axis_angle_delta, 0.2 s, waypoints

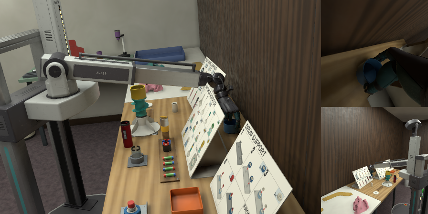R 796 302 808, -6 -3 -100, 76 -65 -2, 74, tips 15 3 122, 24 93 122, 7 91 123, -8 29 69, -16 30 60. Base. Camera 1061 -1264 1555, -35 86 -37, 94 34 -10

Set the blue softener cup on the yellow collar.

position: 0.1 0.0 2.4; rotation: -0.10 -0.06 -0.99 0.5; gripper: 6.0; thumb: 0.1 2.5 -0.2; index: -0.1 -1.0 0.2; middle: 0.0 -1.2 -0.1; ring: 0.0 -0.1 -0.3; little: 0.0 0.0 0.0
base: 0.0 0.0 0.0
